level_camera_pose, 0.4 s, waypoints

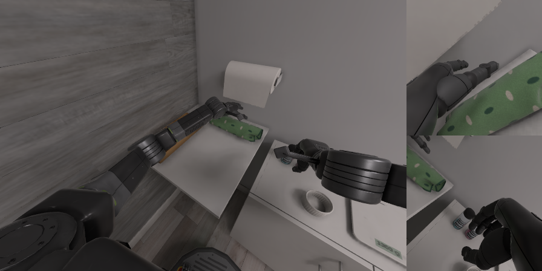R 295 365 264, 11 97 23, 42 -25 87, 30, tips 15 24 124, 21 69 125, 4 69 125, -13 70 122, -27 72 109. L 156 438 602, 21 94 27, -57 34 -75, 48, tips 76 -72 95, 24 -130 111, 4 -141 114, -16 -138 105, -38 -121 88. Base. Head 22 40. Camera 1388, -1 68 74, 100 2 0
R574591316511597523542475587030t500500500i500500500m500500500r500500500l500500500 L539610400521594527443534425048t500500500i500500500m500500500r500500500l500500500 B500500500 E500500

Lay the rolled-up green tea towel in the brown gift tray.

R574591316511597522542475587031t500499500i500501500m500499500 L539610400521594527443534425096t444584528i497523513m500535512r504531517l510513512 E499500
